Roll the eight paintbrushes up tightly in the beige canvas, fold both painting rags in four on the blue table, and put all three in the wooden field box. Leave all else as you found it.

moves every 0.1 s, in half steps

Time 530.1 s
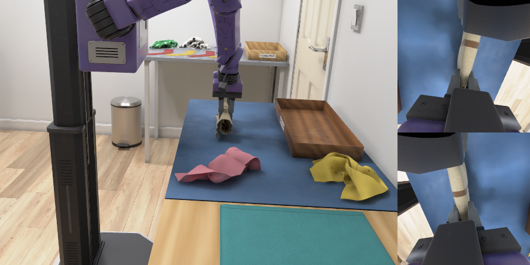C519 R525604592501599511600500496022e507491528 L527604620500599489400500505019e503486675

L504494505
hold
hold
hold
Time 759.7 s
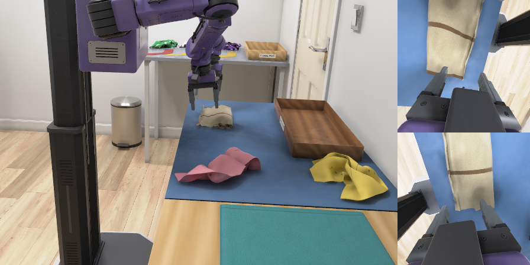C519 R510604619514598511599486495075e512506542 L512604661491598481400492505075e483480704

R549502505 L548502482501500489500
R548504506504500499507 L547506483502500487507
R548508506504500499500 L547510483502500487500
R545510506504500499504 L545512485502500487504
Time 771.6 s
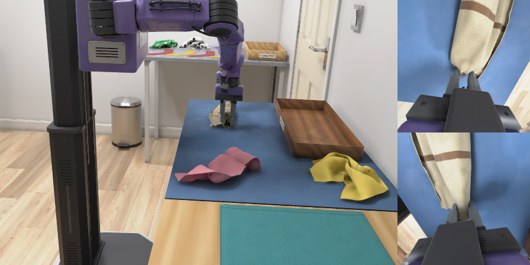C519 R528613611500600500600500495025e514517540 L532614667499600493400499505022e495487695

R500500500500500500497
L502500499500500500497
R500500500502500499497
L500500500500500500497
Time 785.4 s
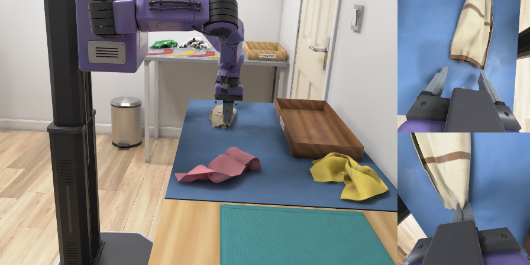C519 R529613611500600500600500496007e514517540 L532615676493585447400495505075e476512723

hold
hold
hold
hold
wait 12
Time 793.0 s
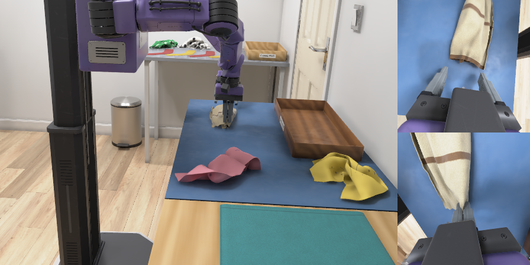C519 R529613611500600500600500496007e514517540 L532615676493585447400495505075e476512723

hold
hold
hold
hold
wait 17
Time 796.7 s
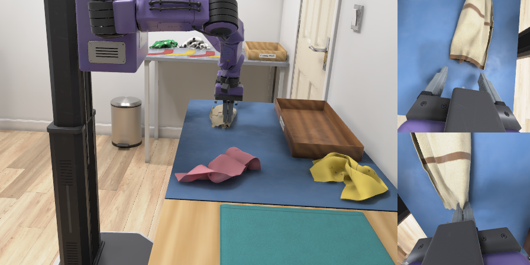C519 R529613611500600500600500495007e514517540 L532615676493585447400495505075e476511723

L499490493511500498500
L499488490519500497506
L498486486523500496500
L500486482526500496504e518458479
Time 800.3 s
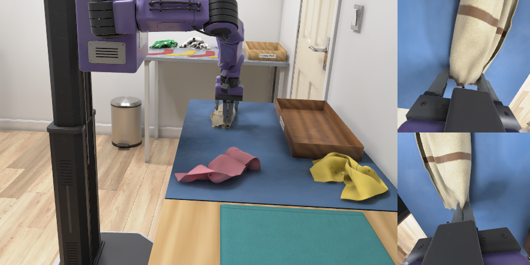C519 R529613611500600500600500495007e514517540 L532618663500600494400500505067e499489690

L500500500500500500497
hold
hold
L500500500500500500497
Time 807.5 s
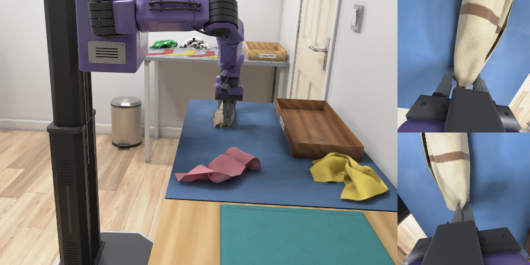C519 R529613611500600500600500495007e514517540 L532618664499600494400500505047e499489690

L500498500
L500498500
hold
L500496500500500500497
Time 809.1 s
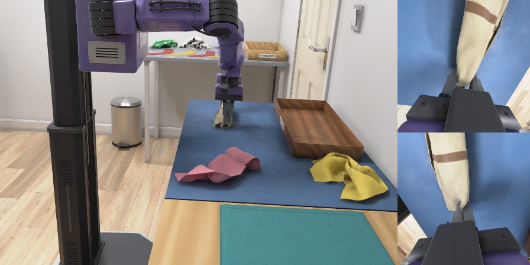C519 R529613611500600500600500495007e514517540 L532615664499600494400500505029e498488691

L500494500
L500496500500500500497
hold
L500500500500500500497
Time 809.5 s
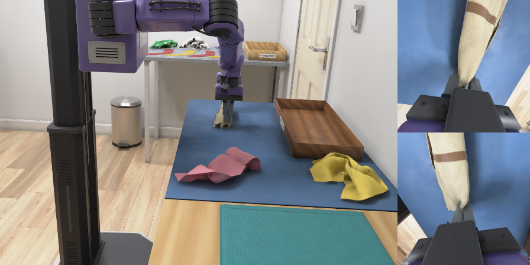C519 R529613611500600500600500495007e514517540 L532615664499600494400500505023e497487692

hold
L500500500500500500497
hold
hold
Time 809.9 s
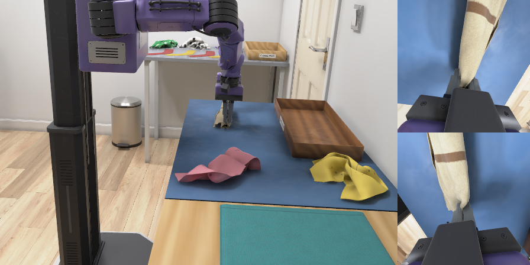C519 R529613611500600500600500495007e514517540 L532615664499600494400500505021e497487692

hold
hold
hold
hold
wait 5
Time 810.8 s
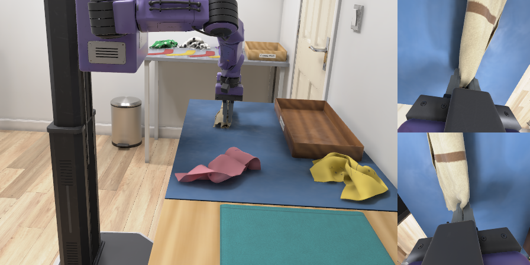C519 R529613611500600500600500495007e514517540 L532615664499600494400500505021e497487692

hold
hold
hold
hold
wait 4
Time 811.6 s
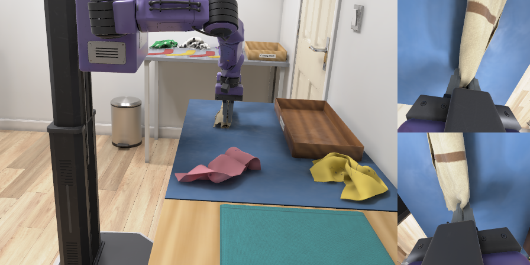C519 R529613611500600500600500495007e514517540 L532615664499600494400500505021e497487692

hold
hold
hold
hold
hold
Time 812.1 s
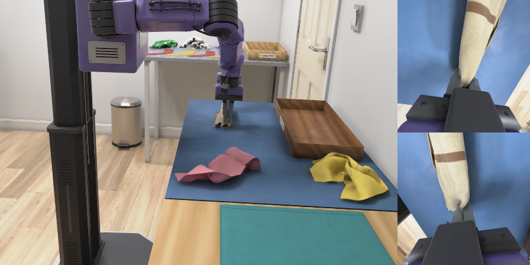C519 R529613611500600500600500495007e514517540 L532615664499600494400500505021e497487692

hold
hold
hold
hold
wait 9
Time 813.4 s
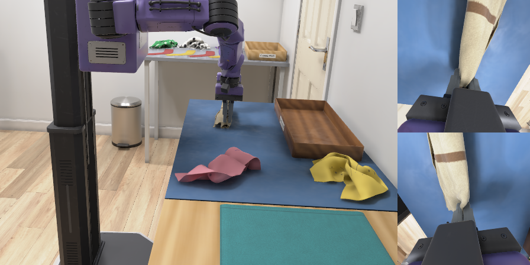C519 R529613611500600500600500495007e514517540 L532615664499600494400500505021e497487692

hold
hold
hold
hold
hold
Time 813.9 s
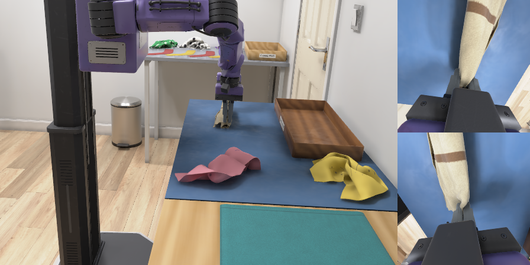C519 R529613611500600500600500495007e514517540 L532615664499600494400500505021e497487692

hold
hold
hold
hold
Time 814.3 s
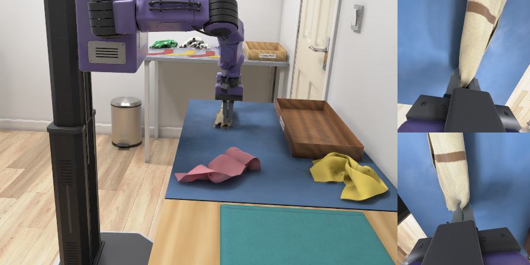C519 R529613611500600500600500495007e514517540 L532615664499600494400500505021e497487692

hold
hold
hold
hold
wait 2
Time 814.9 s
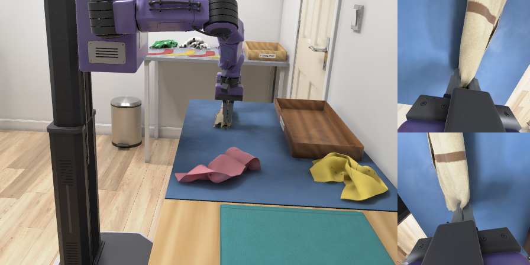C519 R529613611500600500600500495007e514517540 L532615664499600494400500505021e497487692

R499498498
R500496497
hold
hold
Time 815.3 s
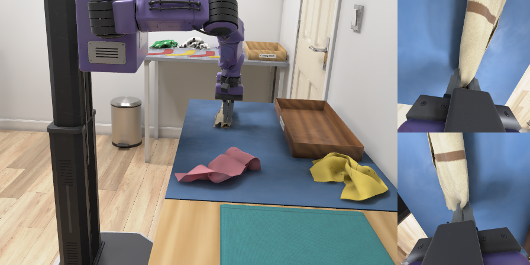C519 R529613611500600500600500495007e514517539 L532615664499600494400500505021e497487692

hold
hold
hold
hold
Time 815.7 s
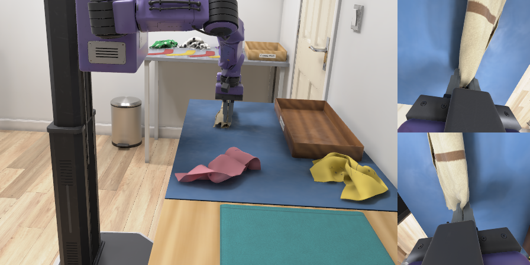C519 R529613611500600500600500495007e514517539 L532615664499600494400500505021e497487692

hold
hold
L500498500
R500498500 L500496500
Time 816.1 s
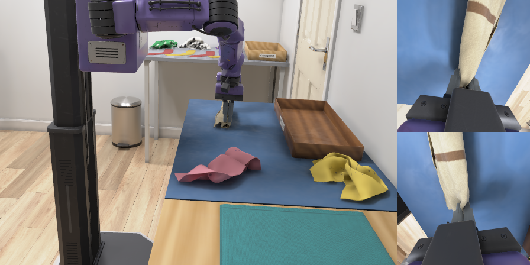C519 R529613611500600500600500495007e514517539 L532614664499600494400500505021e497487692

R500496500 L500494500
R500494500 L500494500
R500494500 L500494500
R500494500 L498494501
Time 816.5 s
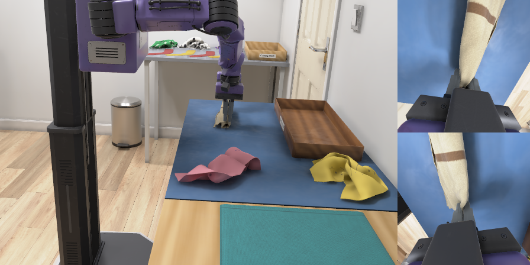C519 R529612611500600500600500495007e514516539 L532613664499600494400500505021e497487692

R500494500 L498492501
R499494498 L498492501500500500497
R499492498 L500492500500500500496
L500492500
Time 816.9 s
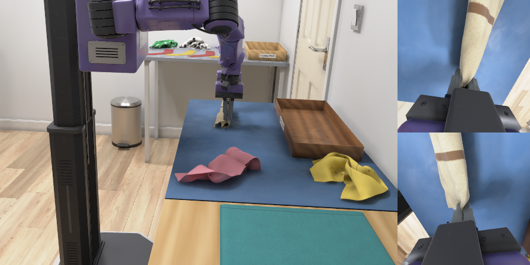C519 R529611611500600500600500495007e514516539 L532612664499600494400500505018e496486692

R500494500 L500492500
R500494500 L500492500
R500492500 L498492501
Re500500497 L498492501
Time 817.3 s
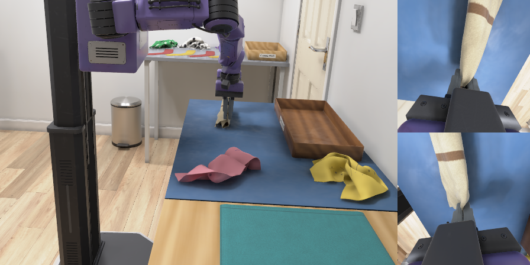C519 R529610611500600500600500496007e514515539 L532611664499600494400500505018e495485693

R500494500 L498492501
R500494500 L500492500
R500494500
L500494500
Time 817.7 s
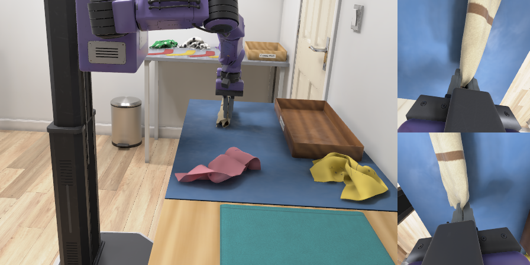C519 R529609611500600500600500496007e514515538 L532610664499600494400500505018e495484693

hold
hold
hold
hold
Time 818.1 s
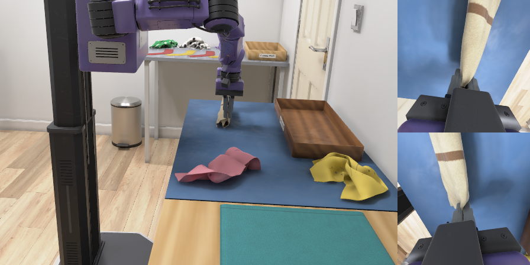C519 R529609611500600500600500495007e514514538 L532610664499600494400500505018e494484693

hold
hold
hold
hold
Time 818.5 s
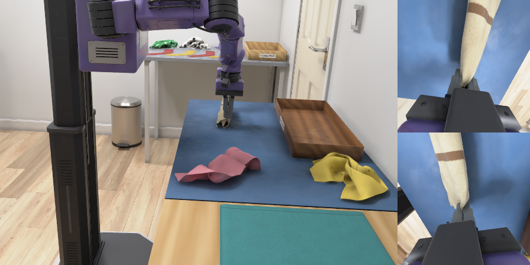C519 R529609611500600500600500495007e514514538 L532610664499600494400500505018e494484693

hold
hold
hold
hold
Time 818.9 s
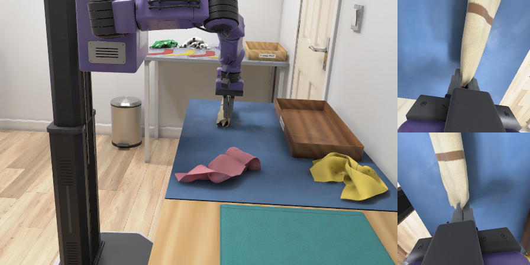C519 R529609611500600500600500495007e514515538 L532610664499600494400500505018e494484693

hold
hold
hold
hold
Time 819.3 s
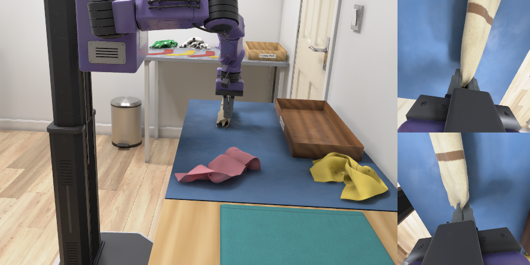C519 R529609611500600500600500495007e514515538 L532610664499600494400500505018e494484693

hold
hold
hold
hold
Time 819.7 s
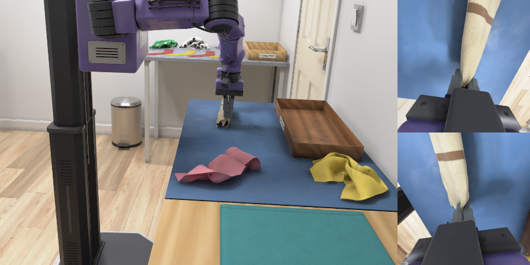C519 R529609611500600500600500495007e514515538 L532610664499600494400500505017e494484693

hold
hold
hold
hold
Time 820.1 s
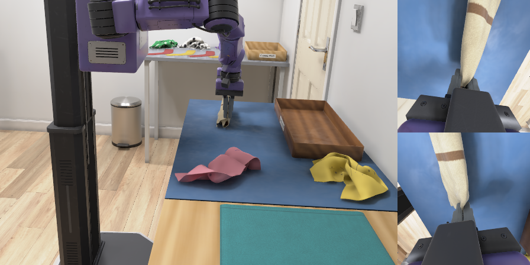C519 R529609611500600500600500495007e514515538 L532610664499600494400500505017e494484693

hold
hold
hold
hold
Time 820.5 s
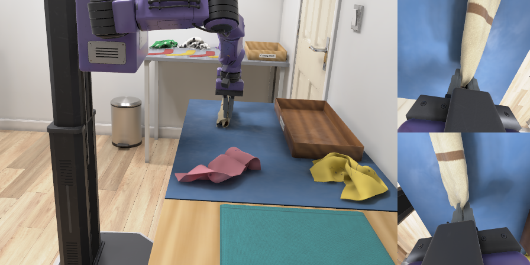C519 R529609611500600500600500495007e514515538 L532610664499600494400500505017e494484693

hold
hold
hold
hold
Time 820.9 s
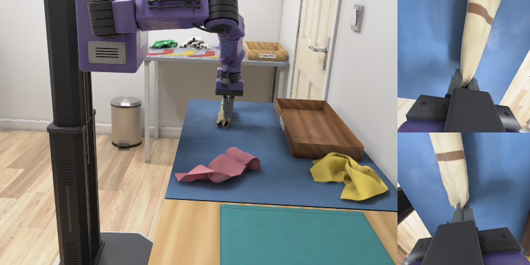C519 R529609611500600500600500495007e514515538 L532610664499600494400500505017e494484693

hold
hold
hold
hold
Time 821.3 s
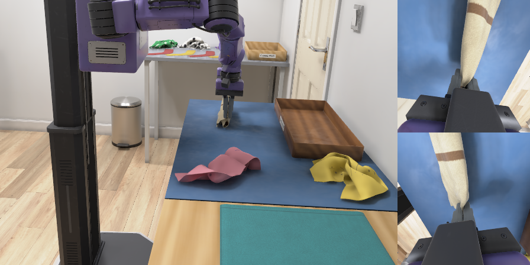C519 R529609611500600500600500495007e514515538 L532610664499600494400500505017e494484693

hold
hold
hold
hold
hold
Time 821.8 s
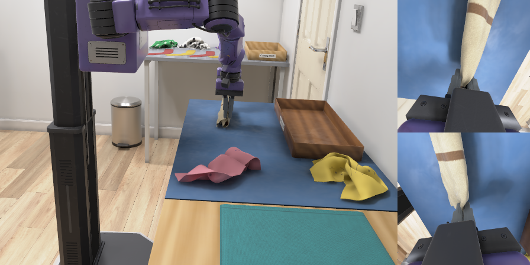C519 R529609611500600500600500495007e514515538 L532610664499600494400500505017e494484693

hold
hold
hold
hold
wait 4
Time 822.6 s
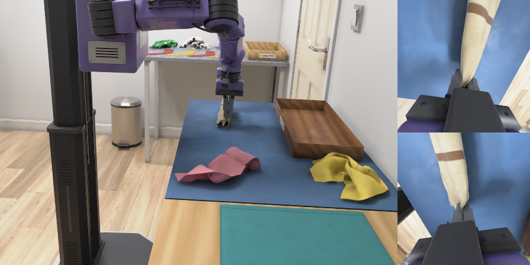C519 R529609611500600500600500495007e514515538 L532610664499600494400500505017e494484693

hold
hold
hold
hold
